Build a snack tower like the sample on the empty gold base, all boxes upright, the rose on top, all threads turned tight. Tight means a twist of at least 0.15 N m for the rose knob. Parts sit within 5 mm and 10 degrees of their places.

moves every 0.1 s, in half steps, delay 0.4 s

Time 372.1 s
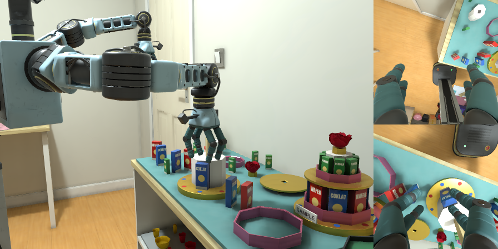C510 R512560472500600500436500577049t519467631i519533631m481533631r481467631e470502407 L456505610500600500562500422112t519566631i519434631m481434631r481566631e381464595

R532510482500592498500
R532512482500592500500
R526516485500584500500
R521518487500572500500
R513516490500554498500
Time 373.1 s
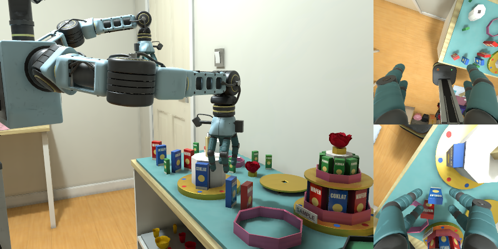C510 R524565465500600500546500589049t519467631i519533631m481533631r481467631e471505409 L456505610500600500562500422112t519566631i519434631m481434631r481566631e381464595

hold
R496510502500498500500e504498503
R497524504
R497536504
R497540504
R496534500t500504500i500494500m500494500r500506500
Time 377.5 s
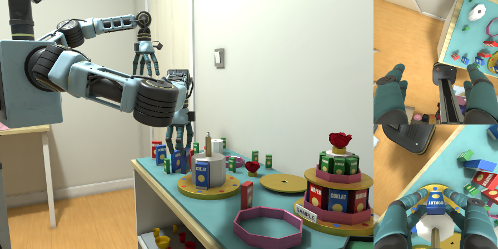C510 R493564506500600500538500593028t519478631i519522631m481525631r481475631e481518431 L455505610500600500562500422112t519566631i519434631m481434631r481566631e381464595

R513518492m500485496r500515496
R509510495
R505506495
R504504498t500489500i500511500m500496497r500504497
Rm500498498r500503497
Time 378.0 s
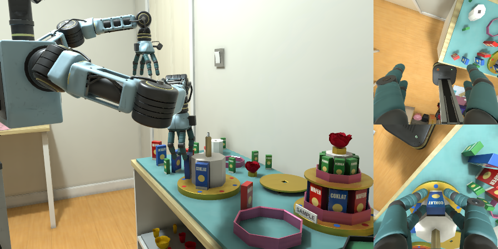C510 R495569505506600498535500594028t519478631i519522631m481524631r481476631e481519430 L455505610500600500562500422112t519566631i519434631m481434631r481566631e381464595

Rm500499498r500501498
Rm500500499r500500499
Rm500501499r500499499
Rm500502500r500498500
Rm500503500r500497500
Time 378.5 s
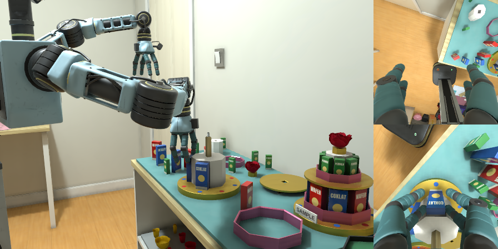C510 R497571504506600498535500594046t519469631i519530631m481525630r481475630e480519430 L455505610500600500562500422112t519566631i519434631m481434631r481566631e381464595

Rm500505501r500495501
Rm500505501r500495501
Rm500504501r500496501
hold
hold
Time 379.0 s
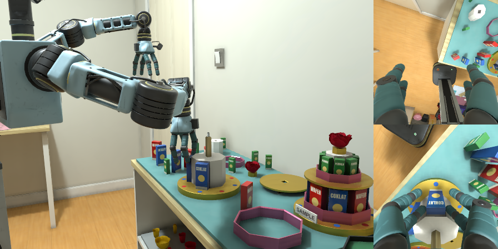C510 R497571504506600498535500594049t519467631i519533631m481527630r481472630e480519430 L455505610500600500562500422112t519566631i519434631m481434631r481566631e381464595

R492488501498500502500
R488476503500500504500
R481456508503502508500
R479440513505502509500
R485428528503494510500
R498426549501484506500
R520444578500470502500
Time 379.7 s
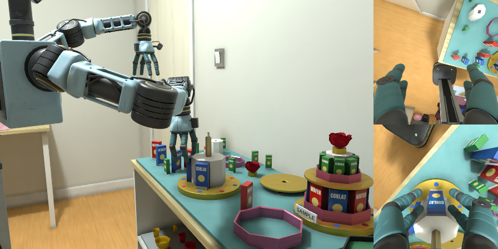C510 R497569504505600498535500594050t519467631i519533631m481532631r481468631e480519430 L455505610500600500562500422112t519566631i519434631m481434631r481566631e381464595

R539464604500462500500
R555488620500458500500
R562502627500456500500
R564514627500456498500
R563522621502456498500
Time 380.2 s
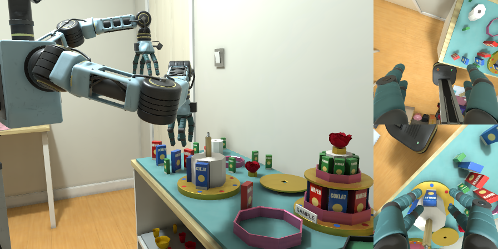C510 R495557511500600500529500596050t519467631i519533631m481532631r481467631e483518437 L455505610500600500562500422112t519566631i519434631m481434631r481566631e381464595

R555534604501460496500
R544544583501466496500
R529550553501474496500
R516546530
R507532511501492496500
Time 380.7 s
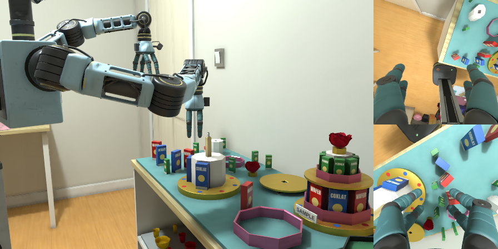C510 R508558538499600499497501600050t519467631i519533631m481532631r481467631e484516469 L455505610500600500562500422112t519566631i519434631m481434631r481566631e381464595

R502516502502496498500
R500506500
hold
hold
hold
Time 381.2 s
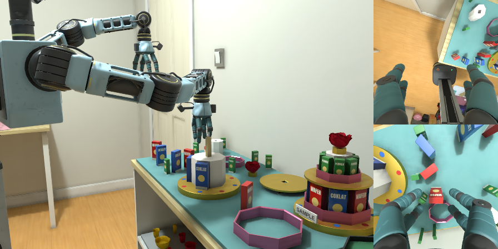C510 R513566548500600499483501598050t519467631i519533631m481532631r481467631e481516478 L455505610500600500562500422112t519566631i519434631m481434631r481566631e381464595

hold
hold
R498498496
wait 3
R498514496500502500500
R498528496
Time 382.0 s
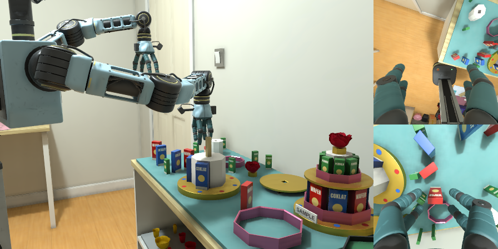C510 R513566548500600500482500598050t519467631i519533631m481532631r481467631e481516478 L455505610500600500562500422112t519566631i519434631m481434631r481566631e381464595

R498538496502504500500
R498540498502502500500
R498534498t500504500i500494500m500494500r500506500e498504502
R498526498t500505500i500496500m500495500r500504500e499502504
Rt500507500i500495500m500495500r500505500
R498506498i500495500m500495500r500505500
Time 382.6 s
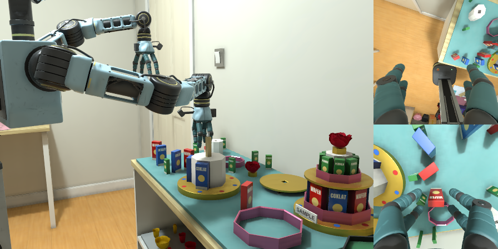C510 R513570547500600500483500599050t519467631i519533631m481532631r481467631e481518478 L455505610500600500562500422112t519566631i519434631m481434631r481566631e381464595

Rt500505500m500495500
Rt500504500i500495500r500505500
Rt500501500i500498500r500502500
Rt500504499i500494499m500492498r500508498
Rt500507498i500489497m500487496r500513496
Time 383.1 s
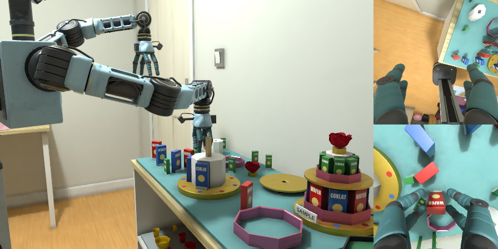C510 R513575547500600500483500599038t519473631i519528631m481527631r481473631e481519477 L455505610500600500562500422112t519566631i519434631m481434631r481566631e381464595

R498498498t500508497i500488496m500485495r500515495
R498490498t500504498i500493497m500487496r500513496
R498476496t500495502i500507503m500498501r500502501
R494448483500498500500r500502501
R485422463500496500500i500508503r500503501
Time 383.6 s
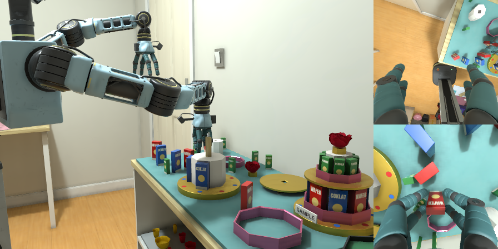C510 R513575547500600500483500599024t519480630i519520630m481525631r481475631e481519477 L455505610500600500562500422112t519566631i519434631m481434631r481566631e381464595

R476402434500492500500m500496500r500505500
R467394407500490500500m500495499
R460396386500488500500r500506499
R456400374498488500500m500494499e516466381
R454406371498488500500m500494498r500506498e507456376
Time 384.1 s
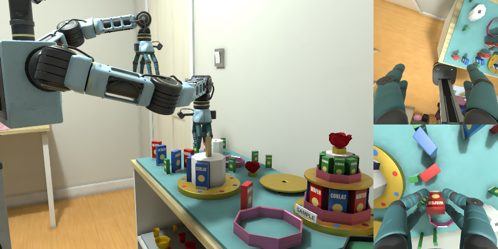C510 R513569546500600501483500598026t519478631i519521631m481525632r481474632e482517474 L455505610500600500562500422112t519566631i519434631m481434631r481566631e381464595

R452408369496488502500m500493498r500507498e499440373
R449414365498488502500e486444373
R449426363496490502500m500492498r500507498e475454374
R449464363498490502500r500508498e460466374
R452512369496488502500
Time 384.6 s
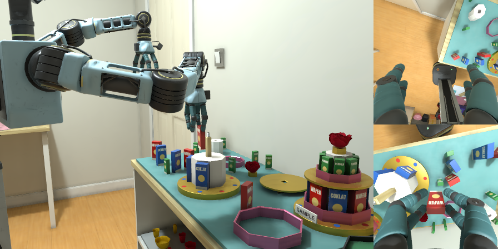C510 R506549525502600501475499597028t519478631i519522631m481525632r481475632e487512452 L455505610500600500562500422112t519566631i519434631m481434631r481566631e381464595

R461570392499488504500m500491497
R470610421499488504500r500509497
R480624454498490502500m500491497
R487616475498492500500m500490497
R493592489498494500500r500510497
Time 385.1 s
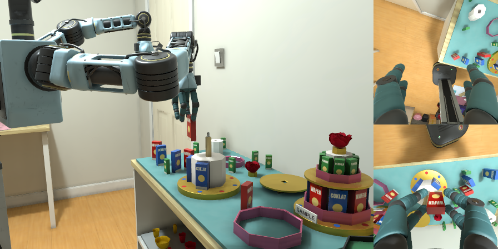C510 R497537498502600501468499595028t519478631i519522631m481525632r481475632e481503425 L455505610500600500562500422112t519566631i519434631m481434631r481566631e381464595

R495568495
R496538497r500511497
R496518499m500489497
hold
Rr500512497
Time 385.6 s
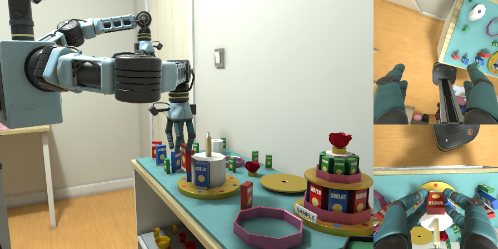C510 R493559487500600500462500592028t519478631i519522631m481524631r481475631e474504413 L456505610500600500562500422112t519566631i519434631m481434631r481566631e381464594

Rm500488497
hold
Rr500513497
Rm500487497
hold
Rr500513497
Rm500486497
Rr500514496
hold
Rm500486496r500515496
hold
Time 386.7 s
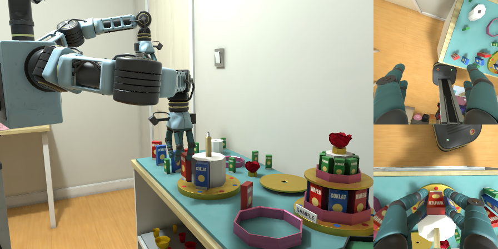C510 R493564487500600500461500592028t519478631i519522631m481524631r481476631e474505413 L455505610500600500562500422112t519566631i519434631m481434631r481566631e381464594

R496504502502500498500m500485496
R497514504503500496500
R497524504r500516495
R500528504501500496500m500484495
R500526502
R500520502
R498512500t500489500i500511500m500495497r500505497
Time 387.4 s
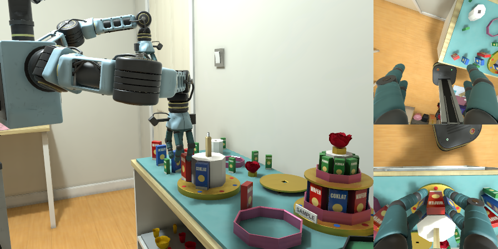C510 R493566487501600501461500592028t519478631i519522631m481524632r481476631e474506413 L455505610500600500562500422112t519566631i519434631m481434631r481566631e381464594

Rm500497497r500504497
Rm500498497r500502497
Rm500499498r500501498
Rm500500499r500500499
Rm500502500r500499500
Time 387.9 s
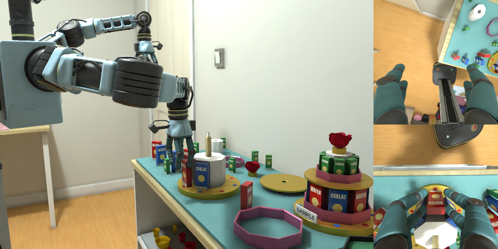C510 R494570488502600501461500592033t519475631i519524631m481524631r481476631e474507413 L456505610500600500562500422112t519566631i519434631m481434631r481566631e381464594

R492500499m500503500r500497501
R481502494500500498500m500504501r500496501
R467506490501500496500m500505501r500495501
R456510489503500492500r500495501
R452522502506500487500m500503501
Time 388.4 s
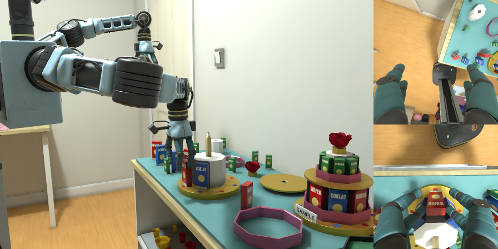C510 R494571488502600501461500592050t519467631i519533631m481526629r481474629e474507413 L455505610500600500562500422112t519566631i519434631m481434631r481566631e381464594

R455538524506500483500
R469542540506500485500
R487534544
R506520535
R519508524
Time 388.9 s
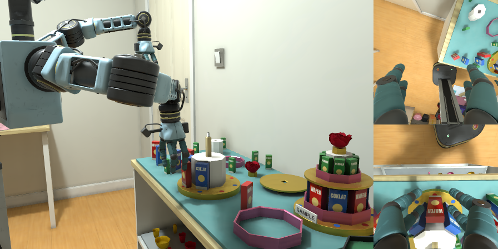C510 R488572486506600503461500592050t519467631i519533631m481532630r481468631e472505410 L455505610500600500562500422112t519566631i519434631m481434631r481566631e381464594

R524502515
R524498511
R519498508
R513498506
R508498503
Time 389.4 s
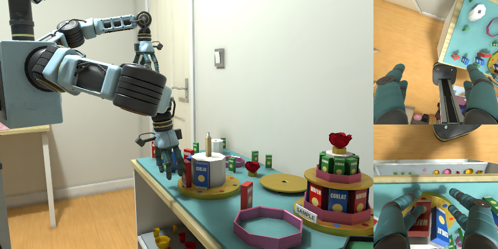C510 R487579494513599505461500592050t519467631i519533631m481533631r481468631e475511416 L456505610500600500562500422112t519566631i519434631m481434631r481566631e381464594

hold
hold
R498498500
hold
hold
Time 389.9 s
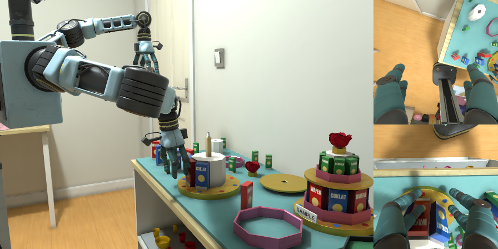C510 R490579495513599505461500592050t519467631i519533631m481533631r481467631e476512417 L455505610500600500562500422112t519566631i519434631m481434631r481566631e381464594

R490494497
R483484492
R474460489498500502500
R469436492499502504500
R467422510499516506500
R466422536499532506500
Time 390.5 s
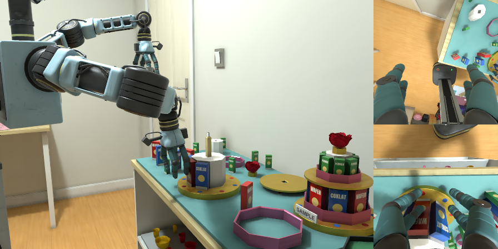C510 R489578495513599506461500592050t519467631i519533631m481533631r481467631e476511417 L456505610500600500562500422112t519566631i519434631m481434631r481566631e381464594

R467434575499552506500
R467450609499568506500
R470466631499576506500
R471476641499580506500
R471484643501582506500e524528664
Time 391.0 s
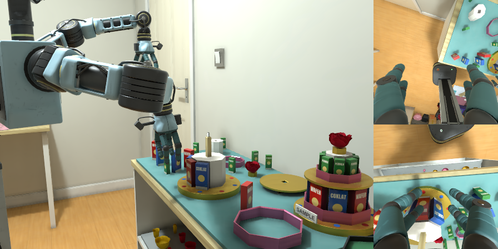C510 R484566497510599504471499596050t519467631i519533631m481533631r481467631e476509417 L455505609500600500562500422112t519566631i519434631m481434631r481566631e381464594

R471488643503582506500e511508658
R471490643504582503500e502490647
R473492642504582503500
R475500642504582503500
R477508640506580503500
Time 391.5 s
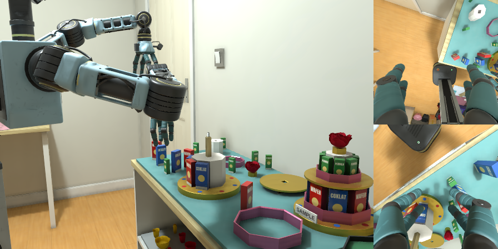C510 R478560523506600498523501597050t519467631i519533631m481533631r481467631e485518446 L456505610500600500562500422112t519566631i519434631m481434631r481566631e381464594

R479520623506572503500
R482530601506562501500
R488536568506544501500
R493538539506526499500
R498528518
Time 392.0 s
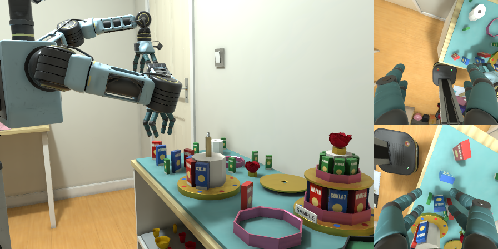C510 R473560554501600497575501566050t519467631i519533631m481533631r481467631e480517480 L455505610500600500562500422112t519566631i519434631m481434631r481566631e381464595

hold
R500506500502502500500
hold
hold
hold
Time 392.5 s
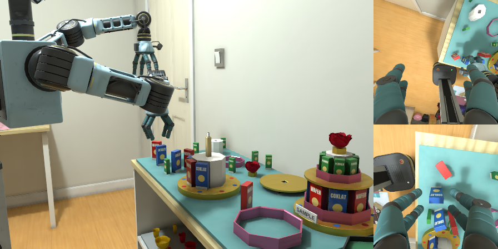C510 R471566563500600499587501550050t519467631i519533631m481533631r481467631e476519488 L455505610500600500562500422112t519566631i519434631m481434631r481566631e381464595

hold
hold
R501500496
hold
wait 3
R500512498
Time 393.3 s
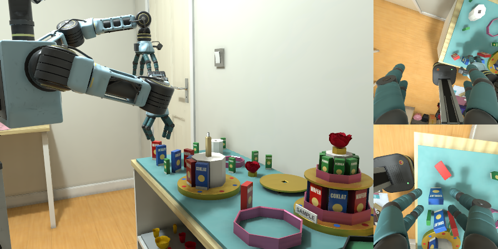C510 R471566563500600499587500549050t519467631i519533631m481533631r481467631e476520487 L455505610500600500562500422112t519566631i519434631m481434631r481566631e381464595

R500526498502502498500
R500538496
R500540496i500499500
R498534498t500504499i500494499m500494499r500506499
R498526498t500505500i500495500m500495500r500505500
Rt500501500i500498500m500498500r500502500
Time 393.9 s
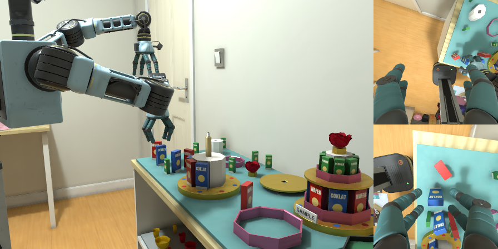C510 R471570563501600500587500549050t519467631i519533631m481533631r481467631e475521487 L455505610500600500562500422112t519566631i519434631m481434631r481566631e381464595

Rt500505499i500493499m500493499r500507499
Rt500505500i500496500m500496500r500504500
Ri500496500m500496500r500504500
Rt500503501i500497501m500501501r500498501
Rt500501500i500497500m500497500r500503500
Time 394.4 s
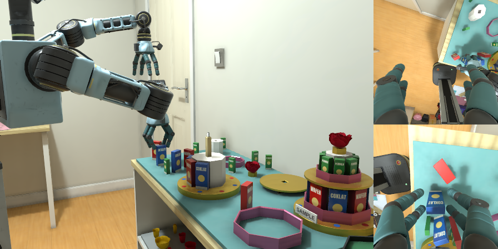C510 R471575563501600500587499549042t519470631i519529631m481529631r481471631e475523487 L455505610500600500562500422112t519566631i519434631m481434631r481566631e381464595

Rt500504499i500492498m500491498r500509498
Rt500507498i500488496m500485496r500515496
Rt500507498i500489496m500485496
Ri500493498m500486496
R500490498t500496502i500509503m500498500r500502500
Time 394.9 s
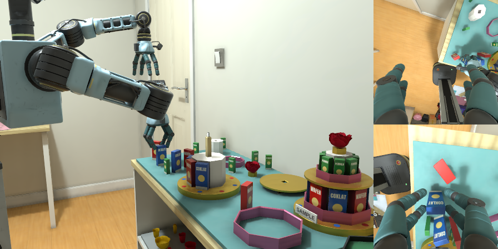C510 R471575563501600500587499549030t519476631i519523631m481526631r481474631e475523486 L455505610500600500562500422112t519566631i519434631m481434631r481566631e381464595

R500478496500502500500
R503448496500508500500i500509503m500497500r500503500e510474501
R509422491500518500500m500496500r500505500
R525400477500528500500t500499500m500495500
R544392460500536500500r500506500
